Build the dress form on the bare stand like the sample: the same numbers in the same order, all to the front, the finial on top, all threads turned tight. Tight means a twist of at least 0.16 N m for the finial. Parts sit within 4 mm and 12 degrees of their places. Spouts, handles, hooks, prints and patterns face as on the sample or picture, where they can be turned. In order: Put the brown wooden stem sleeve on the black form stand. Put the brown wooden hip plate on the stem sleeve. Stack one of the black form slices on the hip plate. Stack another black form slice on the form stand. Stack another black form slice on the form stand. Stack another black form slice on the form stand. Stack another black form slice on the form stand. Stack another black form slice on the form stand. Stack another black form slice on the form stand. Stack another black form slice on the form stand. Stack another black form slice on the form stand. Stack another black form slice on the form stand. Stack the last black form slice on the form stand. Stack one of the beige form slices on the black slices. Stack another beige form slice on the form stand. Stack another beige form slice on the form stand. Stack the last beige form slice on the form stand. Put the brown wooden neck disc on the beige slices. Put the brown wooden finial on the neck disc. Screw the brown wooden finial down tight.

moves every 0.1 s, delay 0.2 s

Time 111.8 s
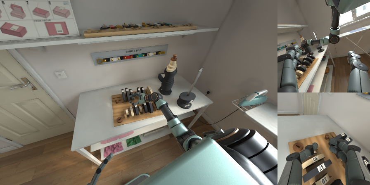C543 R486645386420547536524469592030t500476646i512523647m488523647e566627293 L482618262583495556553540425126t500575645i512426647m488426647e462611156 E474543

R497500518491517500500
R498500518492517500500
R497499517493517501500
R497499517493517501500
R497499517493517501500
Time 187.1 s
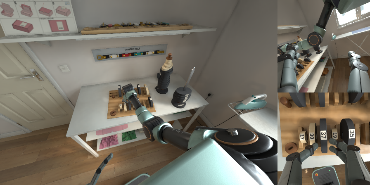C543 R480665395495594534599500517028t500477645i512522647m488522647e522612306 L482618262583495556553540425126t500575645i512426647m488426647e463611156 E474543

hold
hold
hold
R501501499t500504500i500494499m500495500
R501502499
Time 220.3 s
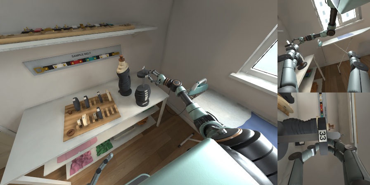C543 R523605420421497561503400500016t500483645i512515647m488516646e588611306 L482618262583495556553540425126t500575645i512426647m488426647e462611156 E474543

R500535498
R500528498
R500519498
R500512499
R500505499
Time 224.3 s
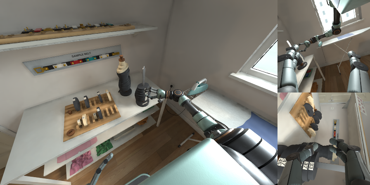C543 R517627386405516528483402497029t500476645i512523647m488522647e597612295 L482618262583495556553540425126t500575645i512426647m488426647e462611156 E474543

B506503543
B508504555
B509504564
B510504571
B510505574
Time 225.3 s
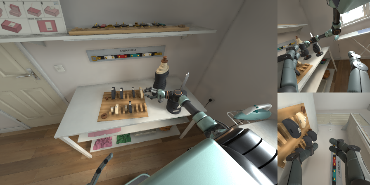C543 R517627386405516528483402497029t500476645i512523647m488522647e600612292 L482618262583495556553540425126t500575645i512426647m488426647e461611156 E474543

B504502530
B502500515
R501499498
hold
hold
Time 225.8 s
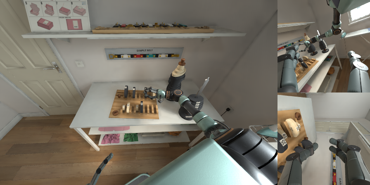C543 R517627386405516528482402497029t500476645i512523647m488522647e598612294 L482618262583495556553540425126t500575645i512426647m488426647e463611156 E474543

hold
hold
R494500496500498497500
R490502492501496493500
R487504490501494489500
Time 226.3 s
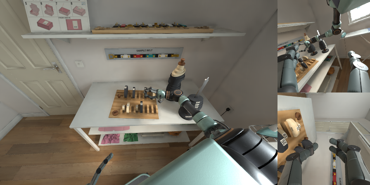C543 R517628386405517528482402497029t500476645i512523647m488522647e597612295 L482618262583495556553540425126t500575645i512426647m488426647e462611156 E474543

R486507491501493485500
R487510496502495483500
R490513500502497482500
R494514506501499481500
R497515510501501480500
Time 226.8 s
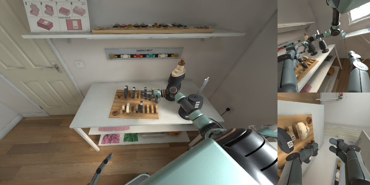C543 R510632383410538519460409492029t500476645i512523647m488522647e593614297 L482618262583495556553540425126t500575645i512426647m488426647e462611156 E474543

R500515514501502480500
R502515516500503481500
R504515517500505481500
R505514517499505481500
R505513516498505481500
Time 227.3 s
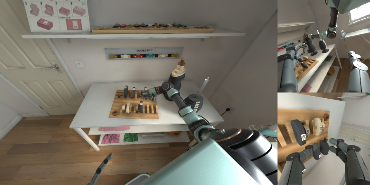C543 R510641389426564521433426493029t500476645i512523647m488522647e582616303 L482618262583495556553540425126t500575645i512426647m488426647e462611156 E474543

R504512515497505482500
R503512512496505482500
R502511510496505481500
R500509506495504482500
R498506502493502482500
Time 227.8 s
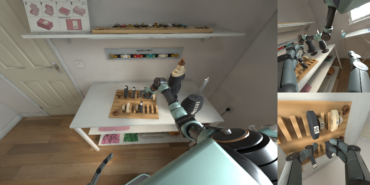C543 R513650398457587522411455504029t500476645i512523647m488522647e566616311 L482618262583495556553540425126t500575645i512426647m488426647e462611156 E474543

R495504498492500482500
R492502495492499483500
R490501491491498484500
R489499489491497486500
R490498490493496489500
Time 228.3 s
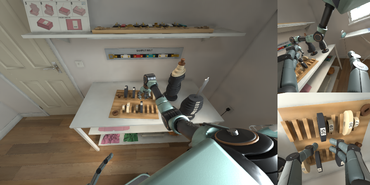C543 R512653398484598512402483509029t500476645i512523647m488522647e547610318 L482618262583495556553540425126t500575645i512426647m488426647e463611156 E474543

R493497492495497493500
R497498495497498496500
R500499498
hold
hold
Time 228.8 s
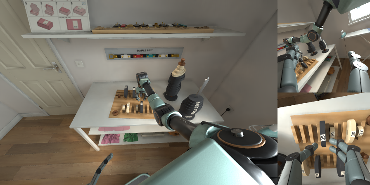C543 R508653394501600500400501505029t500476645i512523647m488522647e537605321 L482618262583495556553540425126t500575645i512426647m488426647e463611156 E474543

R501509499
R502520499501499501500
R503529500
R502532500500499501500
R501527499
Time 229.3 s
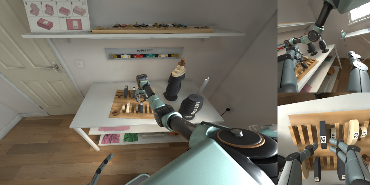C543 R509659394500600500400500504029t500476645i512523647m488522647e537606320 L482618262583495556553540425126t500575645i512426647m488426647e463611156 E474543

R500519499
R500509499
hold
hold
hold
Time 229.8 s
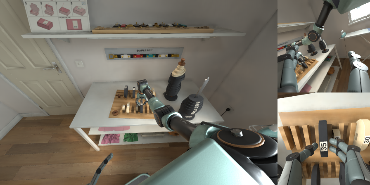C543 R509670394500600500400500503029t500476645i512523647m488522647e537606320 L482618262583495556553540425126t500575645i512426647m488426647e463611155 E474543

R501500499t500505500i500494499m500495500
R501501499500500499500
Ri500494500m500495500
Rt500505500i500495500m500494500
Rt500499500i500495500m500494500
Rt500505498i500496498m500496498
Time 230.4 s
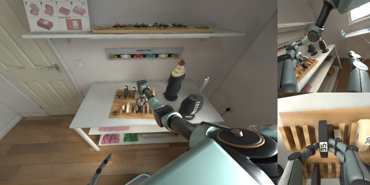C543 R509670394501600500400501503020t500480645i512518647m488518647e536606320 L482618262583495556553540425126t500575645i512426647m488426647e463611155 E474543

Rt500516493i500488495m500488495
R500497499t500528486i500482491m500482491
R500488499t500529485i500479491m500479491
R500477499m500479490
R501464499i500479491
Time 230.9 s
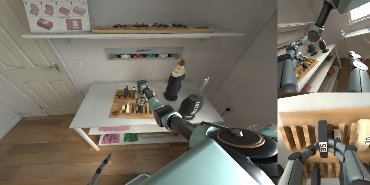C543 R509670394501600500400501503016t500482645i512516646m488516646e536606320 L482618262583495556553540425126t500575645i512426647m488426647e463611155 E474543

R502453500501500500500
R508450504504497499500
R515453509508494498500
R522459512512491497500
R526465513514489496500
